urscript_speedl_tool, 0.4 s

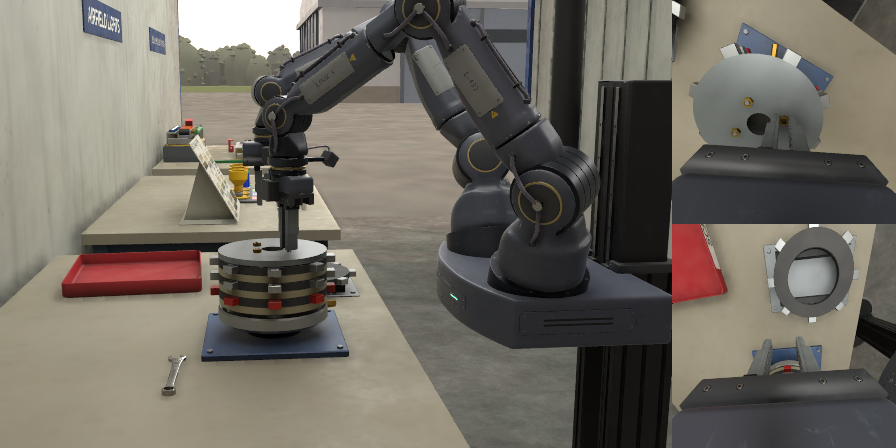R -138 250 1669, 0 100 0, 99 0 10, 33. L -84 285 1393, 0 100 0, 48 0 -88, 12. Base. Camera 1289, 0 18 98, 100 0 0

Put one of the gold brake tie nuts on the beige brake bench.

speedl(in_tool([0.000, 0.000, 0.000, 0.00, 0.00, 0.00]), a=5) # right
rq_move(178) # right
speedl(in_tool([0.000, 0.000, 0.000, 0.00, 0.00, -2.17]), a=5) # left
rq_move(237) # left
set_base([0.000, 0.000, 0.000])
